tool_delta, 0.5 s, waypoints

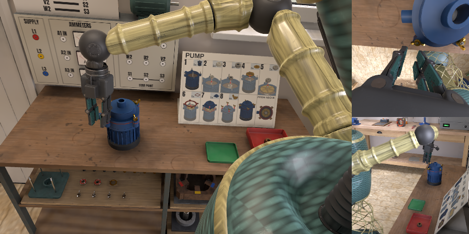R -206 521 638, -3 99 -13, 98 0 -21, 26. Base. Camera 693, 5 62 79, 100 -7 0

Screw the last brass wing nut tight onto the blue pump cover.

R515511497500500500500 B500500500
